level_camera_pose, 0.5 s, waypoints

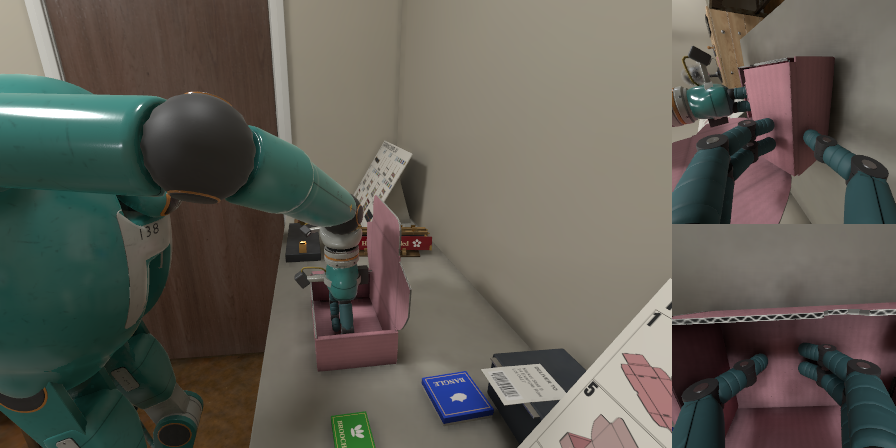R 6 407 545, 1 100 0, -12 1 99, 32, tips 0 -26 143, 12 23 144, -12 23 144. L 10 346 693, 17 53 -83, 5 84 54, 30, tips 0 30 144, 12 -18 146, -12 -16 145. Base. Camera 425, -1 33 94, 100 2 0
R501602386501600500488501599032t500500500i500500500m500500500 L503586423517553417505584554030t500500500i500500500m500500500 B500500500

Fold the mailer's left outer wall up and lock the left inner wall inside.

R501606386500600500488500599042t500496502i500506502m500506502 L503586421516575436500565576032t500501500i500499500m500499500
